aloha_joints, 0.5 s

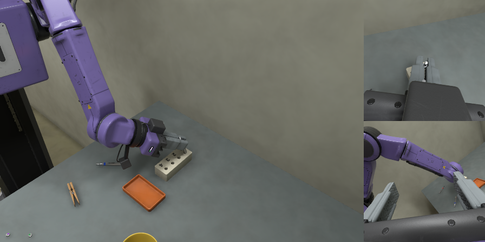R joints 132 77 60 136 6 -26 130, 396 -57 327, 20 98 -7, 92 -21 -32, 94. L joints 131 -13 1 97 -57 -64 158, 571 345 72, 29 82 -50, 94 -34 0, 7. Torso joints 661. Camera 1012 -27 646, -58 49 -65, 63 78 3
[2.287, -0.229, 0.026, 1.700, -0.998, -1.119, 2.752, 0.07, 2.312, 1.350, 1.040, 2.374, 0.110, -0.460, 2.262, 1.00, 0.661]

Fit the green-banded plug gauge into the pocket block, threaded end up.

[2.287, -0.227, 0.026, 1.698, -0.995, -1.118, 2.745, 0.00, 2.312, 1.350, 1.040, 2.374, 0.110, -0.460, 2.262, 1.00, 0.661]
